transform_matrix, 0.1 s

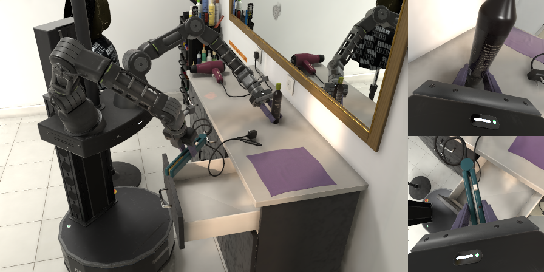R 503 -52 892, -5 47 -88, 100 9 -1, 33. L 634 484 826, 79 -30 -53, -35 -94 0, 38. Camera 1185 -1046 1692, -45 73 -52, 85 53 0
right matrix: -0.072 0.996 -0.046 0.503 0.880 0.085 0.467 -0.052 0.469 -0.007 -0.883 0.892; gripper: 0.033
left matrix: 0.497 -0.351 0.793 0.634 -0.183 -0.936 -0.300 0.484 0.848 0.003 -0.530 0.826; gripper: 0.038

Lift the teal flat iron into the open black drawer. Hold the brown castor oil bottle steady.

right matrix: -0.082 0.996 -0.045 0.539 0.878 0.094 0.470 -0.038 0.472 0.000 -0.882 0.860; gripper: 0.024
left matrix: 0.497 -0.352 0.793 0.634 -0.184 -0.936 -0.301 0.484 0.848 0.004 -0.530 0.826; gripper: 0.000
